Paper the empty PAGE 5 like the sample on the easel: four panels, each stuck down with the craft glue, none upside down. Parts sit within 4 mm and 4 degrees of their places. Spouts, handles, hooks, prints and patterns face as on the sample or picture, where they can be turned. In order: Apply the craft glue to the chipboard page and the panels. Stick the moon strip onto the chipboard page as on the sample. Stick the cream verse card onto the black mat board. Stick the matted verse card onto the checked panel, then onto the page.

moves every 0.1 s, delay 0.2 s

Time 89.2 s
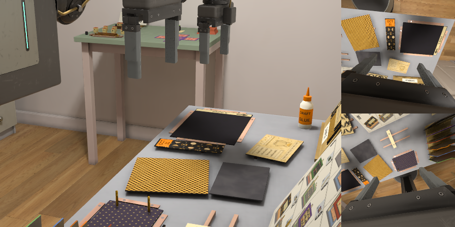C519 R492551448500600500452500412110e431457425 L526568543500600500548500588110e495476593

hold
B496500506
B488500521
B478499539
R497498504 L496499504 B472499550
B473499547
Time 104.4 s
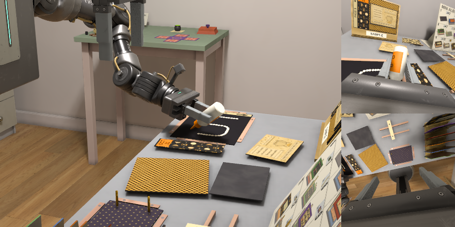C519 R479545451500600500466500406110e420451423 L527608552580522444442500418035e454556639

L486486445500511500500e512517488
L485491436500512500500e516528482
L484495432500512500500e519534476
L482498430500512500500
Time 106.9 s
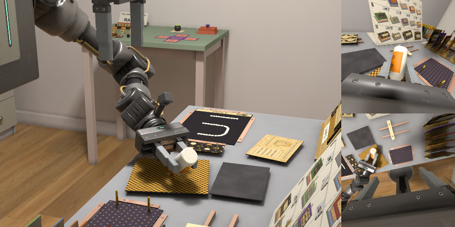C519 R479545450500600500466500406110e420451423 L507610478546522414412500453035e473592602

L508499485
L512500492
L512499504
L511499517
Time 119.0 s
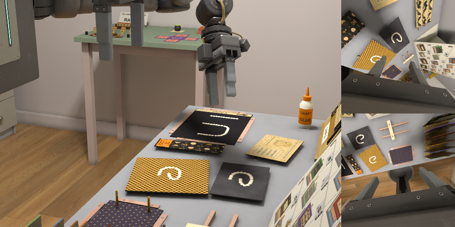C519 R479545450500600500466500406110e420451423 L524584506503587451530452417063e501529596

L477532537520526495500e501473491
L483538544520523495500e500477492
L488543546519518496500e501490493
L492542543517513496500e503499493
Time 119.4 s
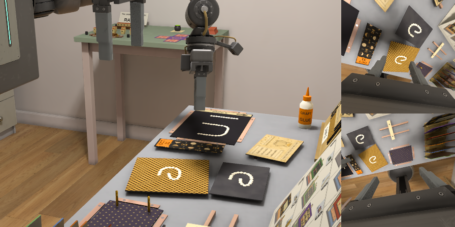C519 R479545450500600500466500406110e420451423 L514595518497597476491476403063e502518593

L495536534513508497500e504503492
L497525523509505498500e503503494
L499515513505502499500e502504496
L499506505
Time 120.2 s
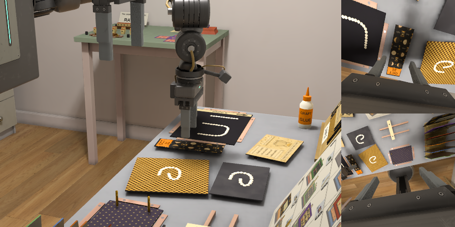C519 R479545450500600500466500406110e420451423 L511613536500600500473500404063e503519591

L501508500
L501515500
L501519501
L501518501
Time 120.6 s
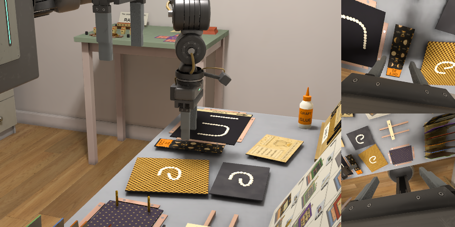C519 R479545450500600500466500406110e420451423 L511616536500600500473500404063e503521590

L501514500
L500509499
L500506500
hold
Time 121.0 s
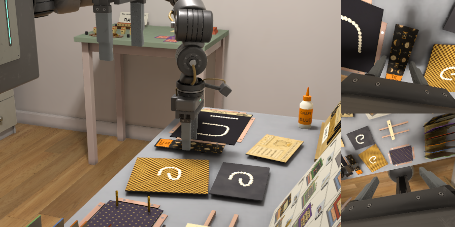C519 R479545450500600500466500406110e420451423 L512622536500600500473500404063e504525590

L500501500
hold
L499500500500501500496
hold
hold
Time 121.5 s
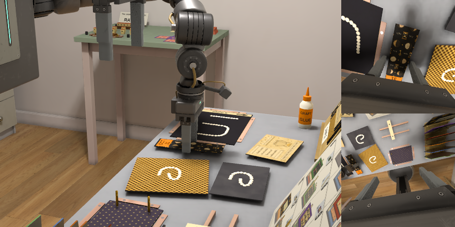C519 R479545450500600500466500406110e420451423 L511623536500600500472500404063e504526590

L500500500500500500496
hold
L500500499500500500496
hold
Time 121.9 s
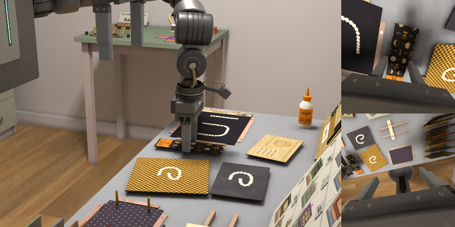C519 R479545450500600500466500406110e420451423 L511623536500600500472500404055e504526590

L500500500500500500496
hold
L500500500500500500496
hold
L500500500500500500505
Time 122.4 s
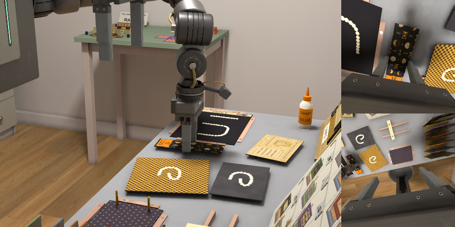C519 R479545450500600500466500406110e420451423 L511623536500600500472500404051e504526590

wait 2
L500497500
L500493500500499500500
L500486500500497500500
L500481501500494500500
L502477505500487500500
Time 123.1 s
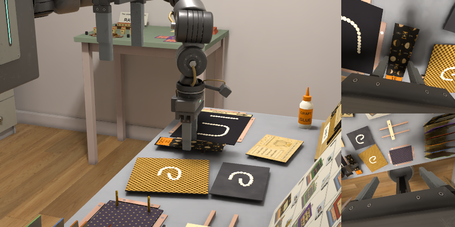C519 R479545450500600500466500406110e420451423 L511621536500600500474500404051e504524590

L503476509501479501500e494483510
L506478514501470501500
L508480519501463500500
L510484525500459500500
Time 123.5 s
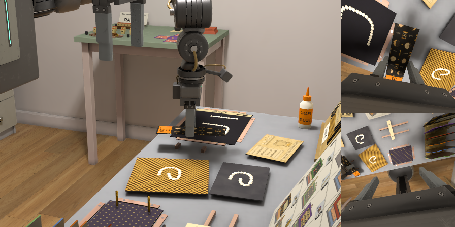C519 R479545450500600500466500406110e420451423 L513612539500600500500500400051e501519594

L511488528500459500500e487489522
L513492531500459500500e487489519
L514493531501459500500e487494521
L514496532501458500500e487502522
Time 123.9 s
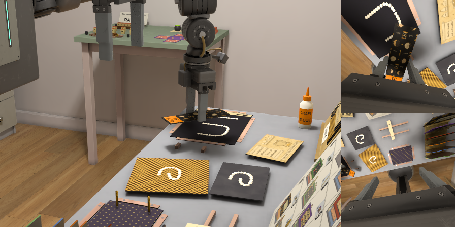C519 R479545451500600500466500406110e420451423 L517606550500600500553500415051e496515602

L514497533501459500500e488504519
L513500533500459500500e488505518
L513501534500459500500e488507518
L513502533501459499500e489506516
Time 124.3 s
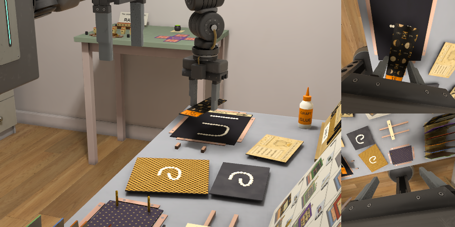C519 R479545450500600500466500406110e420451423 L523605563499600500591500458051e491516610

L514504533501459499500e490507514
L514506532501459500500e492507511
L513508532500459500500e492508511
L513511531500458500500e495508507
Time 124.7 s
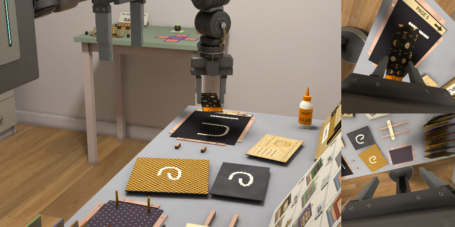C519 R479545450500600500466500406110e420451423 L529607576500600500599500514051e488519616

L512513529501458500500
L510517525501459500500
L509519522501460499500
L507520517500464499500
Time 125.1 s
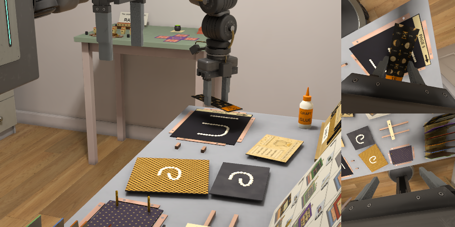C519 R479545451500600500466500406110e420451423 L534612588499600500575500566051e486523618

L505518513500469499500
L503514508500477500500
L502509504500485500500
L501504500
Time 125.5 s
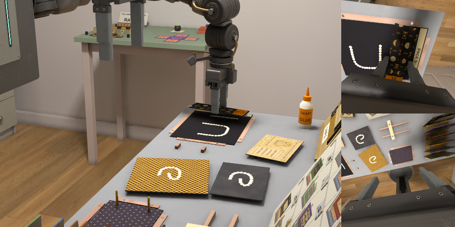C519 R479545451500600500466500406110e420451423 L536619593500600500540500591051e486528619

hold
hold
L500499500500500500500
hold
L500500501
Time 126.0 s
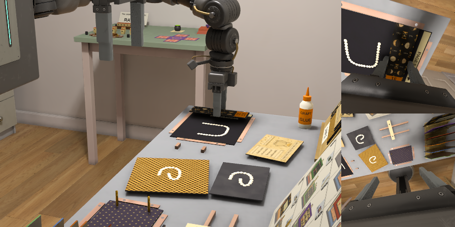C519 R479545450500600500466500406110e420451423 L536620594500600500535500594051e486528619

L501502503
L502505506
L502507508
L502509507
L501509505
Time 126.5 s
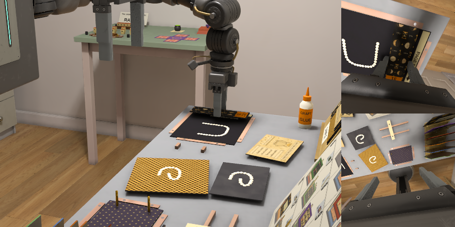C519 R479545450500600500466500406110e420451423 L537622595500600500535500594051e486529619

L501507501
L500505500
hold
hold
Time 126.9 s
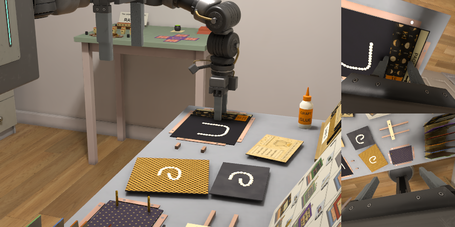C519 R479545450500600500466500406110e420451423 L537624597500600500535500594051e486530619

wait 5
L500501500
L500501500500500500510
L500501500500500500507
hold
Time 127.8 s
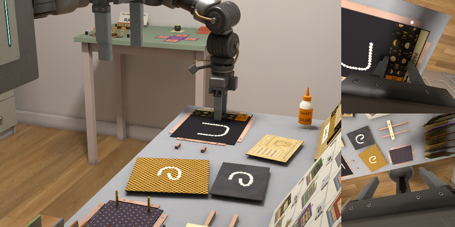C519 R479545450500600500466500406110e420451423 L537624597500600500535500594051e486530619

hold
hold
hold
hold
hold
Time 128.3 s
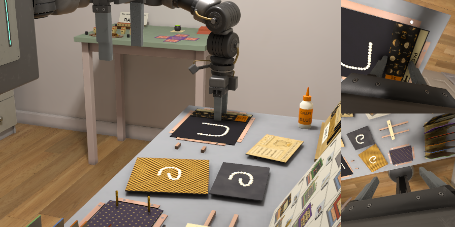C519 R479545450500600500466500406110e420451423 L537624597500600500535500594058e486530619

L500498499
L500494498e500495500
L501486496500503500500e500491500
L502480493500507500540e501488499
L506477484500515500540
L511479473500524500540
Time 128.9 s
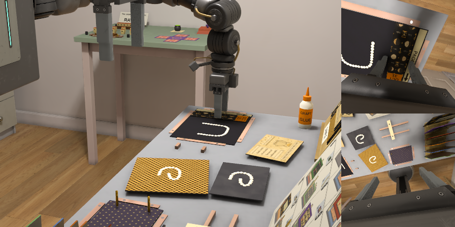C519 R479545450500600500466500406110e420451423 L538620596500600500539500592058e486527619

L518483460501533500540
L522488450501539499540
L525492442501543499540
L525495440500543500540e529490448
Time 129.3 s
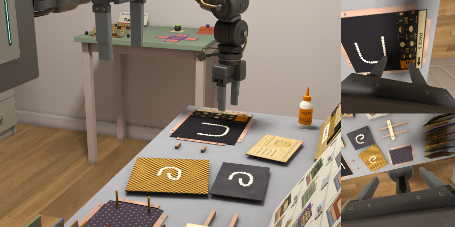C519 R479545451500600500465500406110e420451423 L544613581501600501573499569058e494523609

L525496439500543500539e528490442
L526497439501543499500
L525499439501543499500
L524502442501542499500
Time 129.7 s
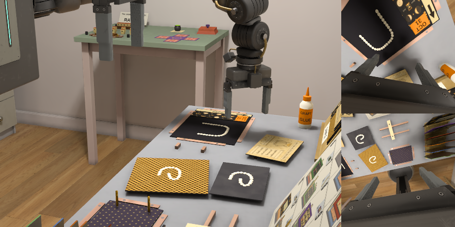C519 R479545450500600500466500406110e420451423 L554611557501600501599499516110e504520587

L521502450501538499500
L517503459500534499500
L511503473500525500500
L507502485500516500500
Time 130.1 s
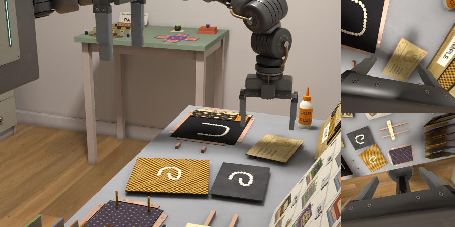C519 R479545450500600500466500406110e420451423 L562612537502600501593498463110e509520564

L504500493
L501500498
hold
hold
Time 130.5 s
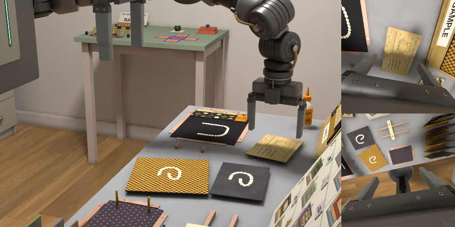C519 R479545450500600500466500406110e420451423 L564613532502600501587498450110e510521558

hold
L500504501500501500500e501508502
L501508501e501512500
L502515501e502516498
L503519501e501516495
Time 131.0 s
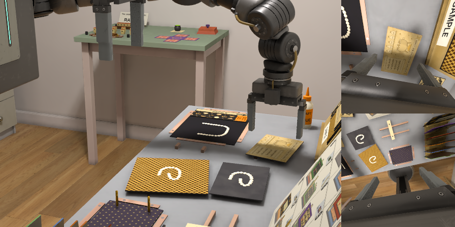C519 R479545450500600500465500406110e420451423 L564614533502600501586498450110e510524559

L502519501e502515496
L501515501
L501509500
L500506500
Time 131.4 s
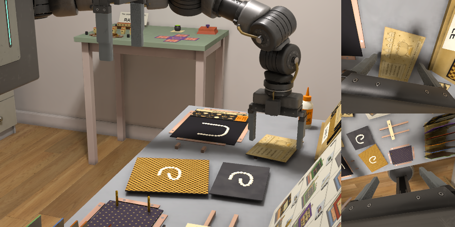C519 R479545450500600500466500406110e420451423 L565621533502600501586498450110e510529557

L500503500
hold
L500500500
L500500500500501500496
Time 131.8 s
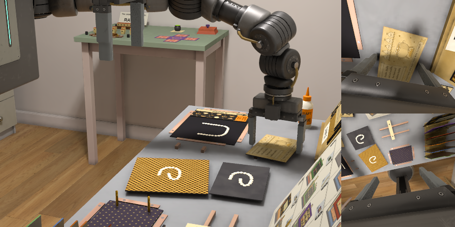C519 R479545450500600500466500406110e420451423 L565623533502600501586498450110e510531557

hold
hold
L499500500500500500496
hold
L500499500500499499496
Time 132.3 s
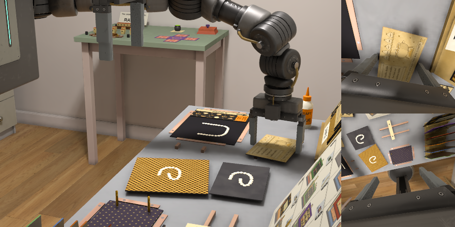C519 R479545450500600500466500406110e420451423 L565623533502600501586498449101e510531557

hold
L500500500500500500496
hold
L500500500500500500496
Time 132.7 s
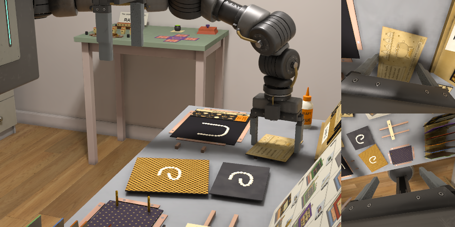C519 R479545450500600500466500406110e420451423 L565623533503600501586498450099e510530557

hold
L500499500500500500500
hold
L500500500500500500505
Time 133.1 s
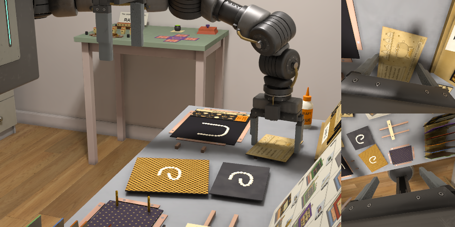C519 R479545450500600500466500406110e420451423 L565623533503600500586498449099e510531557

L500500500
hold
L500498500
L500495500
L499490499500502500500
L498485498500504500500
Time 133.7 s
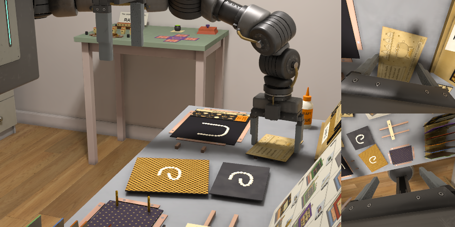C519 R479545450500600500466500406110e420451423 L565622533503600501586498449099e510530557

L497483496500511500500
L495483493501519500500
L491488488501528501500
L488492483501536501500e499490496
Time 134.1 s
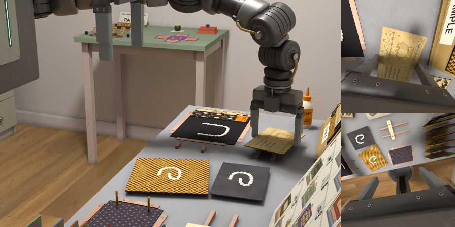C519 R479545450500600500466500406110e420451423 L564616532503600500578498438099e510525558

L486496479501541501500e499492497
L485497478500543501500e500496497
L484498477500542501500e500495495
L484500477500542501500
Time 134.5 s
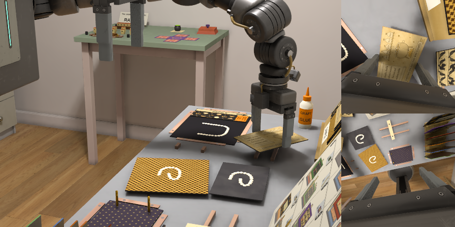C519 R479545450500600500466500406110e420451423 L559614524502600501535500406099e510521557

L483501476500543501500e499495492
L483499475500543501500e499496492
L483499475500542500500
L483500476500543500500
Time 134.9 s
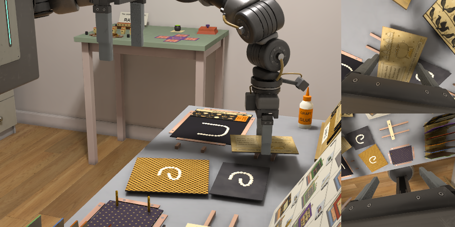C519 R479545450500600500466500406110e420451423 L552614515501600500478500403099e510520554

L483502476500543501500e499497487
L483502476500543501500e499498486
L484502476500542500500e499498485
L484502477500542500500e499500486
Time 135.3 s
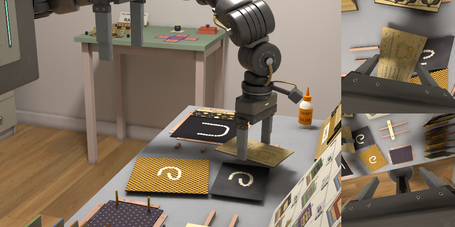C519 R479545450500600500466500406110e420451423 L545614505500600500427500432099e509518549

L484503477500543500500e499502485
L485504478500543501500e498500484
L487505481500541501500e498500485
L489506485499536501500e499503490
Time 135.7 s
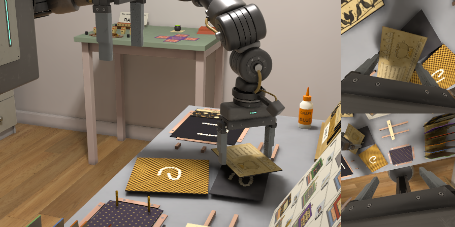C519 R479545450500600500466500406110e420451423 L539616496500600500401500484099e508518542

L492506489499528500500e499502491
L495504493500519500500e499501494
L498502497500511500500
hold
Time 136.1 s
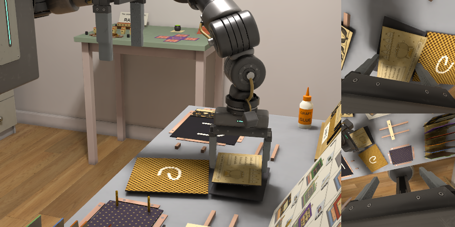C519 R479545450500600500466500406110e420451423 L535618491499600500403499525099e508518538

L500500500500501500500
hold
hold
L501501498
L502503496
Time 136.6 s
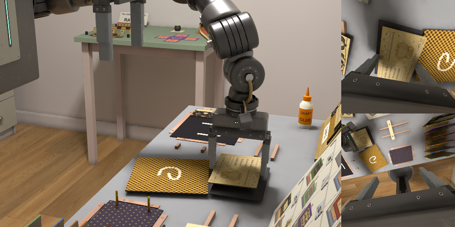C519 R479545450500600500466500406110e420451423 L535618491499600500404499529099e508519538

L504506494
L504508493500499499500
L503509495
L501509498
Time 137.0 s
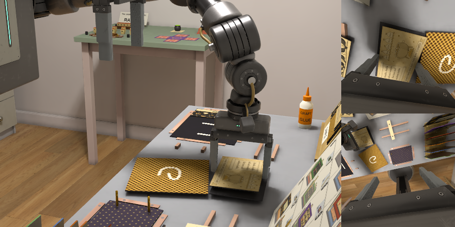C519 R479545450500600500466500406110e420451423 L537620489499600500404499528099e507521535

L501506500
L500504500
hold
hold
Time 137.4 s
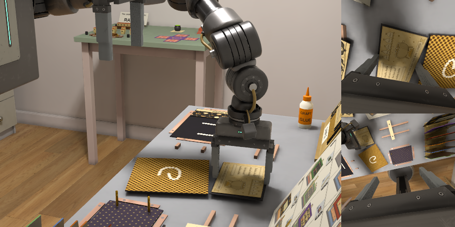C519 R479545450500600500466500406110e420451423 L537622488500600500404500528099e507522534

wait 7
L500501500
L500500500500500500510
L500500500500500500507
hold
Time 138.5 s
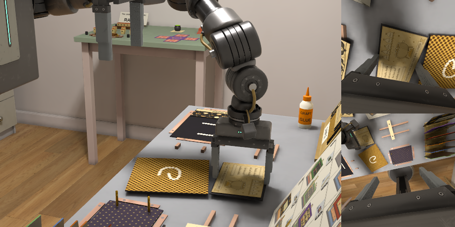C519 R479545450500600500466500406110e420451423 L537622488500600500404500528099e508522535

hold
hold
hold
hold
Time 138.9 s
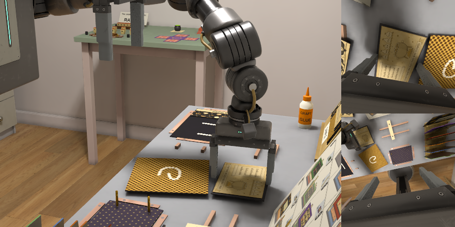C519 R479545450500600500466500406110e420451423 L537622488500600500404500528106e508522535

L500500500500500500496
hold
L500500500500500500496
hold
L500500500500500500496
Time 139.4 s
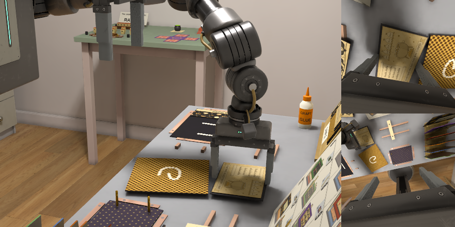C519 R479545450500600500466500406110e420451423 L537622488500600500404500528099e508522535

hold
L500500500500500500496
hold
L500500500500500500505
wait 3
L500499500
L500497500
L500494500
L500492500
L499491500
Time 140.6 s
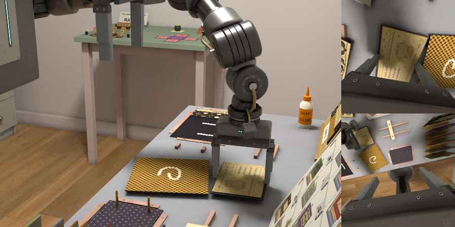C519 R479545450500600500466500406110e420451423 L537621488500600500404500528099e507522535

L499494500
hold
hold
L500497500
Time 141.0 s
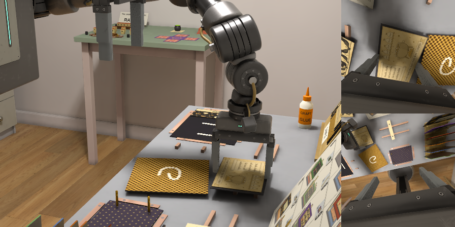C519 R479545450500600500466500406110e420451423 L537619488500600500404500528099e507520535

L497494500
L489489502500499500500
L479487505500497500500
L464488508500495500500
L451492511501494500500
